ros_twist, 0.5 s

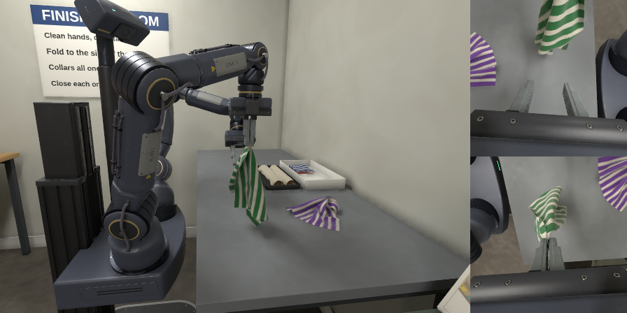R 371 -132 285, 0 0 -100, 100 0 0, 2. L 387 55 179, 1 -61 -79, -100 0 0, 46. Base. Camera 228 -818 401, 15 96 -22, 99 -15 1

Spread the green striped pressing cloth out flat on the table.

right_twist: {linear: {x: 0.002, y: 0.000, z: 0.002}, angular: {x: 0.00, y: 0.00, z: 0.00}}
right_gripper: {position: 0.004}
left_twist: {linear: {x: -0.009, y: 0.002, z: -0.012}, angular: {x: -0.06, y: -0.01, z: 0.00}}
left_gripper: {position: 0.046}
cmd_vel: {linear: {x: 0.000, y: 0.000}, angular: {z: 0.000}}
